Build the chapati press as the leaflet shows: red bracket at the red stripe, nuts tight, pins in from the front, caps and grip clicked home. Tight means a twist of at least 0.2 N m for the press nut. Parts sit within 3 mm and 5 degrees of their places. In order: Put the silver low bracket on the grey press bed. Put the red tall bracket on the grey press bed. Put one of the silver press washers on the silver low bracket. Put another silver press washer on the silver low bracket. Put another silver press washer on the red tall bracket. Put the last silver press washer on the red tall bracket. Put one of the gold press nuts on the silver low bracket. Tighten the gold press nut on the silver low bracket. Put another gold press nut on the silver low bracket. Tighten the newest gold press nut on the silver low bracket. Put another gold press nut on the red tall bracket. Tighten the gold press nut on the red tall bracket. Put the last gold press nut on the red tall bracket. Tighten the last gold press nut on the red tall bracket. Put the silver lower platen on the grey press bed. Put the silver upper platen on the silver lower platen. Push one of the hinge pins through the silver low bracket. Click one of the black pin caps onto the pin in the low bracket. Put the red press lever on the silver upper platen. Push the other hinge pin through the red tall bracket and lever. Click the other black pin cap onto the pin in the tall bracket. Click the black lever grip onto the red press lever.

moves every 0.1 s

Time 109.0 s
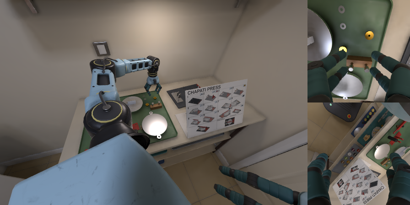C546 R549568250481592534418466546112t519434631i519566631m481566631r481434631e585511159 L499623398501600492594502535046t518531631i519469631m481469631r481531631e448554345 E560546

B429518505
B431517505
B434516506
B438516506
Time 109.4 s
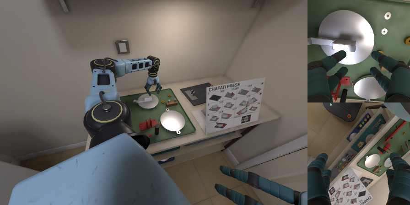C546 R550569250481592534418466546112t519434631i519566631m481566631r481434631e586511159 L499623398501600492594502535046t518531631i519469631m481469631r481531631e449554346 E560546

B442515505
B448513504
B456511503
B464509503
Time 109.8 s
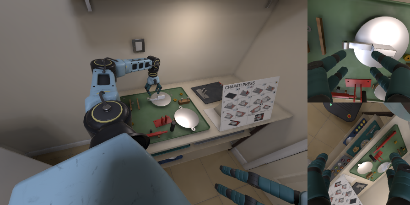C546 R550568250481592534418466546112t519434631i519566631m481566631r481434631e587511159 L499623398501600492594502535046t518531631i519469631m481469631r481531631e450554346 E560546

B472507502
B481505501
B490503501
hold
